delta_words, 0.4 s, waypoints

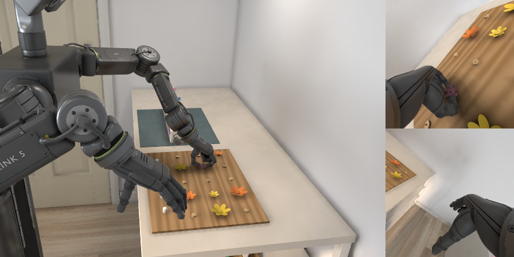R -57 375 481, 0 100 0, 100 0 8, 81, tips 13 -10 103, 18 89 104, 3 90 105, -11 90 102, -24 88 86. L 64 650 1070, 0 100 0, -100 0 7, 11, tips 14 -22 90, 15 -55 91, 5 -37 62, -8 -33 55, -18 -32 50. Base. Camera 661, 2 42 91, 100 -4 0

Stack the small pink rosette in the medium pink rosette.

R right 0 tipaway 0 L up 7 close 5t501497499i501503499m500500495r500500497l501500497 B500500500
